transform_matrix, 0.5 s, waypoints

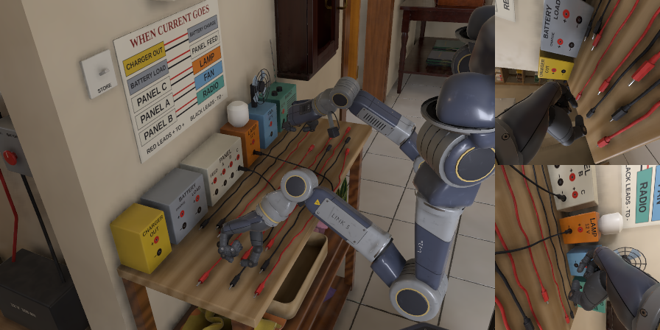R 553 -266 86, 27 -54 -80, 92 39 5, 8, tips 18 30 106, 18 64 108, 7 44 74, -10 40 66, -22 39 60. L 475 299 43, 0 54 -84, -100 1 0, 8, tips 18 -30 106, 18 -63 108, 6 -44 74, -10 -40 66, -21 -39 59. Base. Camera 61 919 757, 43 -74 -52, -88 -46 -7
right matrix: -0.289 0.918 0.273 0.553 0.746 0.394 -0.537 -0.266 -0.600 0.048 -0.798 0.086; gripper: 0.008; thumb: 0.018 0.030 0.106; index: 0.018 0.064 0.108; middle: 0.007 0.044 0.074; ring: -0.010 0.040 0.066; little: -0.022 0.039 0.060
left matrix: -0.010 -1.000 0.003 0.475 -0.838 0.010 0.545 0.299 -0.545 0.003 -0.839 0.043; gripper: 0.008; thumb: 0.018 -0.030 0.106; index: 0.018 -0.063 0.108; middle: 0.006 -0.044 0.074; ring: -0.010 -0.040 0.066; little: -0.021 -0.039 0.059
base: 0.000 0.000 0.000

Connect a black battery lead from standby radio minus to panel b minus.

right matrix: 0.011 1.000 -0.008 0.527 0.838 -0.014 -0.545 -0.299 -0.545 -0.001 -0.838 0.031; gripper: 0.009; index: 0.018 0.063 0.108; middle: 0.007 0.043 0.074; little: -0.021 0.039 0.060
left matrix: -0.010 -1.000 0.003 0.475 -0.838 0.010 0.545 0.299 -0.545 0.003 -0.838 0.043; thumb: 0.019 -0.031 0.106; index: 0.018 -0.063 0.107
